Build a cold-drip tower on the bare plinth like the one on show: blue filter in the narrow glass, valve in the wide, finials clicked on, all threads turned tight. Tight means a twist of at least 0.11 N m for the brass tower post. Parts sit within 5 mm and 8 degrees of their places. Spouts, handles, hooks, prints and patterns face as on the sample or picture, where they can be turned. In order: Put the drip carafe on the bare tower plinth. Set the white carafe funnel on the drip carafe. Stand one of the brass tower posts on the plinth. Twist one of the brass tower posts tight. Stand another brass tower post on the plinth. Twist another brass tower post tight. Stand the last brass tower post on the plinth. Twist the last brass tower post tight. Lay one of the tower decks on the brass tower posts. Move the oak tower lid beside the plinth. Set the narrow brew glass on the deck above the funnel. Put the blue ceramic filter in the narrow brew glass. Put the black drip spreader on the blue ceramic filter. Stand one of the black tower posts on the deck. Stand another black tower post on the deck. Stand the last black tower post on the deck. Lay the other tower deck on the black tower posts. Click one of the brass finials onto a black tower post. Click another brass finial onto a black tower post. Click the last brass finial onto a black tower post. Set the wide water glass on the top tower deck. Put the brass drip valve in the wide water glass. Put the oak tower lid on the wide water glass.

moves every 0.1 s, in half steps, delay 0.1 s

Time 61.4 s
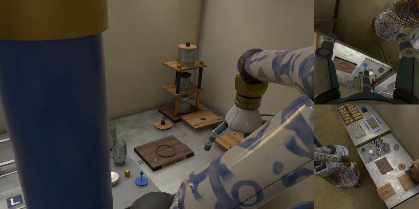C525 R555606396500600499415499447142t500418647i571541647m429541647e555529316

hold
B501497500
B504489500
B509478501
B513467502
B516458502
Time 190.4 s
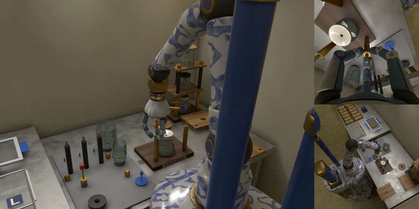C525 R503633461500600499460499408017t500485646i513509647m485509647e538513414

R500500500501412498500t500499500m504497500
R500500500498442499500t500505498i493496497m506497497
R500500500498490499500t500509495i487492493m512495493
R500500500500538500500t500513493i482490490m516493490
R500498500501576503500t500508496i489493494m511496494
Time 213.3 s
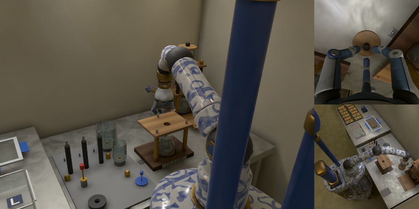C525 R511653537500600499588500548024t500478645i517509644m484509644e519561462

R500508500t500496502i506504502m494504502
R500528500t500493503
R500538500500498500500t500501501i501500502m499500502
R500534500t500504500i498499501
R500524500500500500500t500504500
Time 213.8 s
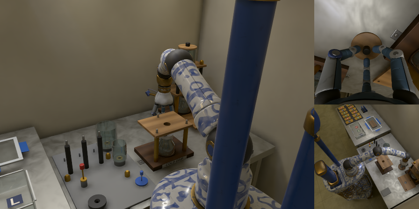C525 R511660537500600499587500549030t500477646i520511646m481511647e519565463

R500512500t500502500i498499499m503498499
Rt500506498i492495496m508495496
Rt500501500i498499500m502499500
Rt500504498i495497498m505497498
Rt500508496i490494495m510495495
Rt500513494i484491491m516491491
Rt500511495
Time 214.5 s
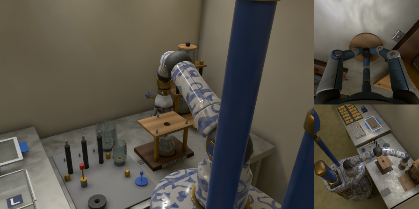C525 R511662537500600499588500548017t500482645i514508644m487507644e519566463

R500490500t500511495
R501472498
R503448495
R508422491500498500500
R520410480500496500500
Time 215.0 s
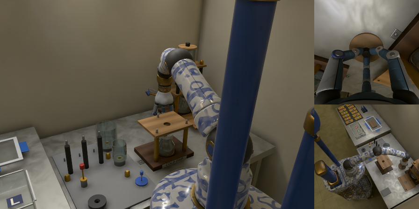C525 R512654536500600499587500549016t500483644i514508644m487507644e520559461

R536408466500496500500
R552424453498494499500
R566444438498492499500
R574470429498494499500
R579492425498494499500
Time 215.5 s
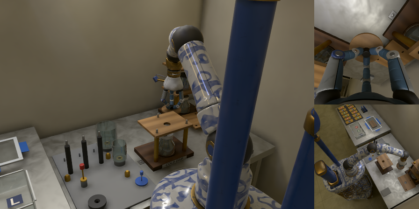C525 R524634524500600500585500553016t500483644i514508644m487507644e526537448

R578512427498494499500
R578528427498494499500
R574538429498494499500
R570548431498492499500
R563558439500494500500
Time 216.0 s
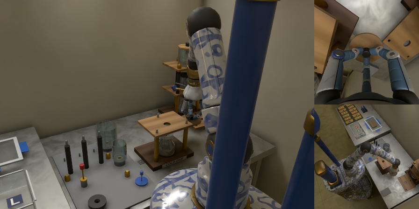C525 R545640504500600500581500558016t500483644i514508644m487507644e535528440

R554566449500496500500
R540564464498496499500
R522552481
R507534493
R502514497
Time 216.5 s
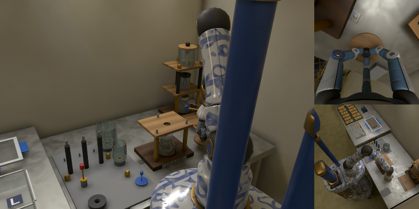C525 R556656494500600499579500561016t500483644i514508644m487507644e540531445

hold
hold
hold
R500502500
R502506501
R502510501
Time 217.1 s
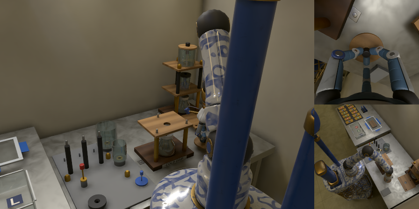C525 R556657493500600499579500561016t500483644i514508644m487507644e540531445

R502510501
R502510501
R500510500
R500510500
R500508500t500505498i493495497m507496497
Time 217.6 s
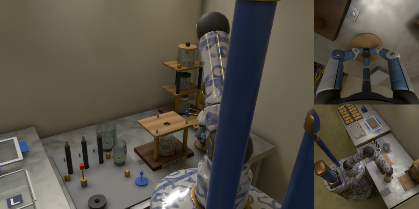C525 R556660494500600499579500561016t500483644i514508644m487507644e540533447

R500504500t500501500i499500500m501500500
Rt500499500i501500500m499500500
Rt500498500i501501500m499501500
Rt500498499i502501499m498501499
Rt500497500
Rt500494501i506503501m493504501
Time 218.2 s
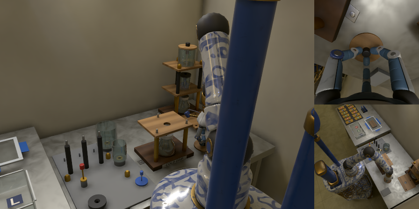C525 R556661494500600499579500561021t500480645i516509644m485508644e540533447

Ri506503502m493504502
Rt500496501i506503502m493504502
R500488500t500500501i502501501m498502501
R500468500
R500442500
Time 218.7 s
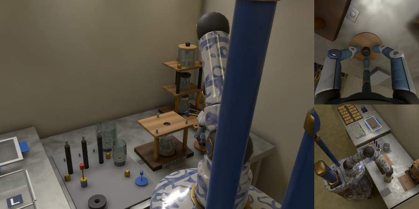C525 R556658494500600499579500561034t500475646i522512646m478513646e540532446

R498416499
R495400497500494500500t500493500i505503500m494503500
R490396494500486500500t500488500i510506500m489506500
R478398490498482499500t500483500i514509500m485508500
R460406484498480499500t500487500i512507500m488507500
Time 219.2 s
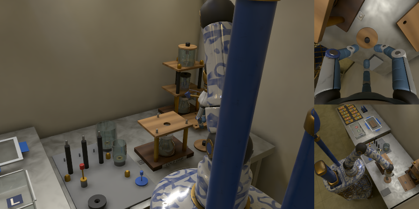C525 R554632492500600500574500567053t500465647i530517646m470517646e539520429

R440424478498478499500
R421442471497478501500
R408460465497480501500
R402474463499480502500
R402484463500478500500
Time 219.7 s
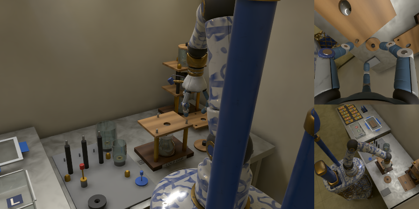C525 R532618485501600500559500581070t500457647i537521646m463522646e537513414

R402492463500480500500
R400498464499480502500
R399502461499478502500
R401506462499478502500
R401508462499480502500
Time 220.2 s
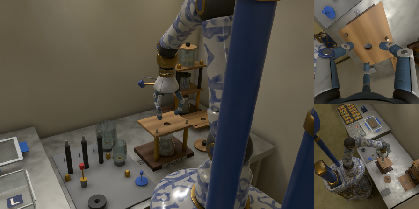C525 R505617474501600500542500591070t500457647i537521646m463522646e532513410

R402510463499480502500
R400514464499478502500
R401520462499478502500
R402526463499480502500
R416538468499480502500
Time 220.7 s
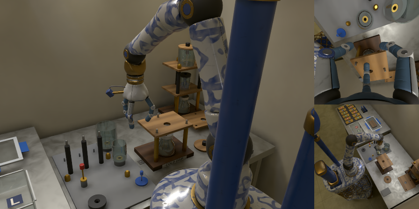C525 R478622464501600499523501597070t500457647i537521646m463522646e522516412

R432554476501482503500
R456558484501486503500
R481548493
R497532498
R500514500
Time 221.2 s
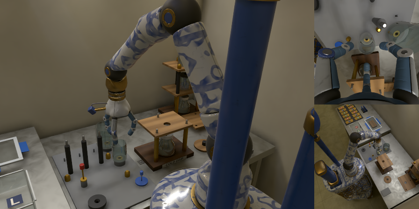C525 R468635460501600499513501599070t500457647i537521646m463522646e513521417

hold
hold
hold
R502512501
R502526501
R500534500
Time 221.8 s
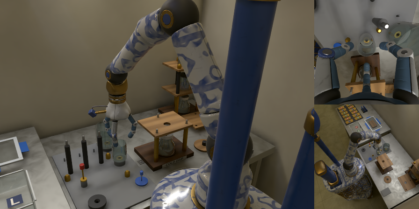C525 R468638461500600499513501599070t500457647i537521646m463522646e512522418

R501534498t500503500i498499500m502499500
R500528500t500505500i496498500m504498500
R500520500t500505500
R500510500t500504500i496498500m504498500
hold
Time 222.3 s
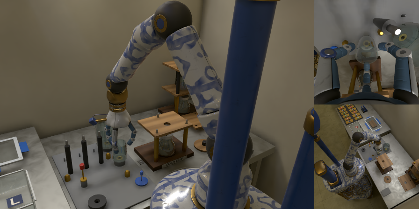C525 R468645460500600499513501599062t500462647i534520646m466520646e509524420

Rt500507498i491495498m509495498
Rt500504500i497498500m503498500
Rt500504500i497498500m503498500
Rt500502500i497498500m503498500
Rt500508498i489493497m511494497
Rt500514495i482489493m518490493
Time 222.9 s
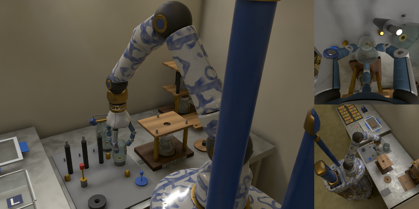C525 R468645460500600499513501599052t500466646i529517646m471517646e510524420

Rt500515495i481489493m518489493
R500498500i482490493
R500484500
R500470500
R502460501
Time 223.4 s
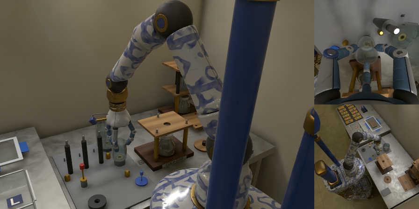C525 R468642460500600499513501599050t500467646i528516646m472516646e511523419

R502452501
R508434503500498500500
R517418506500496500500
R531410511498494499500
R544412516498494499500
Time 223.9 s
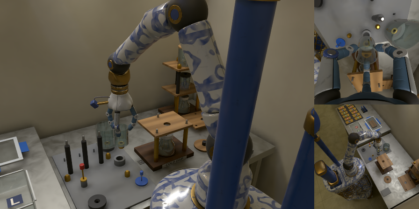C525 R472623462500600499510501599050t500467646i528516646m472516646e520517413

R559418523500494500500
R568430527501494498500
R578444531499494497500
R585456534498494499500
R592468535500494500500
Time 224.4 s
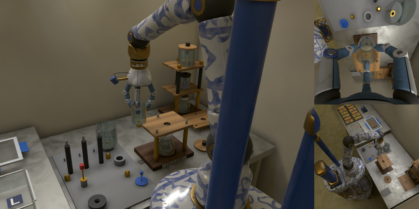C525 R491605469500600499504501600050t500467646i528516646m472516646e533512406

R593480536501494498500
R589496536499494497500
R576512530498494499500
R549524520
R525528509
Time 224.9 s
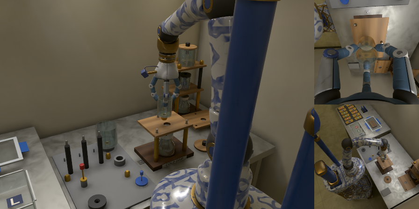C525 R512606477499600498499502600050t500467646i528516646m472516646e537511407

R508518503501500498500i482491493
R502506501
hold
hold
hold
R500502500
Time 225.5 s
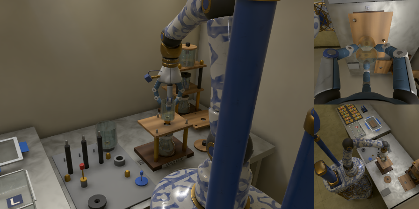C525 R513608478500600499499501600050t500467646i528516646m471516646e537512408

R500508500
R500510500
R500510500
R500510500
R500512500
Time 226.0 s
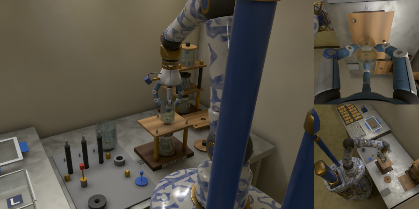C525 R513611478500600499499501600050t500467646i528516646m471516646e536512409

R502510501
R502510501
R500510500
R500510500
R500510500t500513496i483492494m517491494
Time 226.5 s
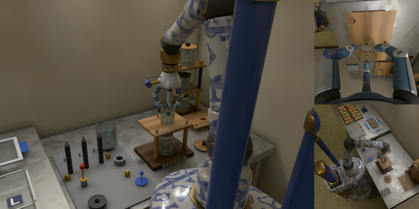C525 R513614478500600499499501600050t500467646i528516646m471516646e535512410

R500508500t500506498i492496497m508495497
Rt500499500i500499500m500500501
Ri501500500m499500500
Rt500499500i501501500m499501500
Rt500498500i501501500m498501500
Rt500497500i502502500m497502500
Rt500493500i506504500m494503500
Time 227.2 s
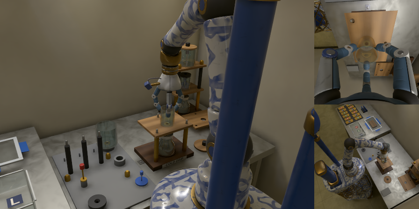C525 R513615478500600499499501600055t500464646i530517646m469518646e535513411

Rt500495500m495503500
hold
hold
R500490500
R500476500
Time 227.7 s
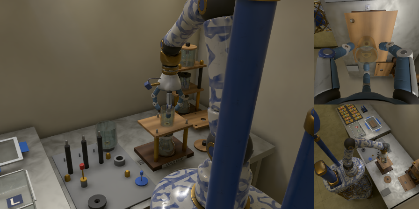C525 R513615478500600499499501600067t500459646i536521646m464521646e535512411

R501462498t500499500
R501452498
R500454500
R500464500
R500478500
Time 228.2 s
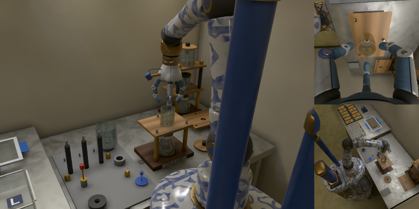C525 R513604478500600499499501600067t500458646i536521646m464521646e538511406

hold
hold
hold
R500494500
R500480500e500482500
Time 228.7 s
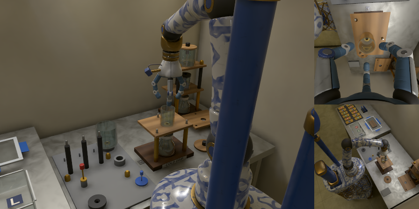C525 R513602478500600499499501600067t500458646i536521646m464521646e538511406

R500464500e500464500
R500454500e500456500
R500452500e501458498
R500454500e501458498
R500464500e499460502
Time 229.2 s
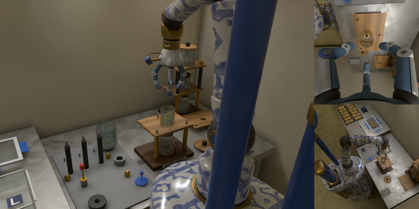C525 R513590478500600499499501600067t500458646i536521646m464521646e538500406

R500480500e498466503
R500494500
hold
hold
hold
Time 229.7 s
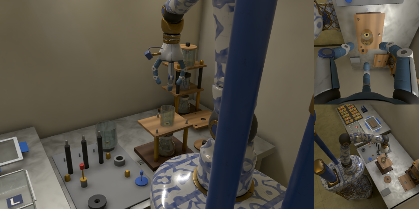C525 R513588478500600499499501600067t500458646i536521646m464521646e538496406

hold
R493512486500498500500t500505500i496497500m504498500
R485528469500496500500t500511500i491494500m509495500
R476546452500492500500t500511500i490494500m510494500
R471562438500488500500t500511500i490494500m510494500
R467570433500486500500t500511500i490495500m510494500
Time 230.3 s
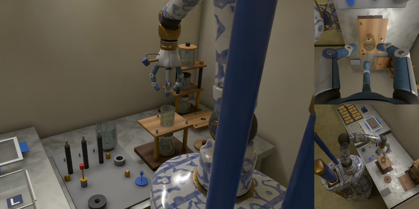C525 R509596470500600499495501600048t500468646i528516646m472516646e538496404

R465570432500486500500t500501500i499500500m501499500
R465572432500488500500t500505498i492496497m508496497
R467574433500488500500t500503500i497498500m503499500
R467576436499486502500t500503501i497498501
R466576438499486502500t500502502i499499502m501499502
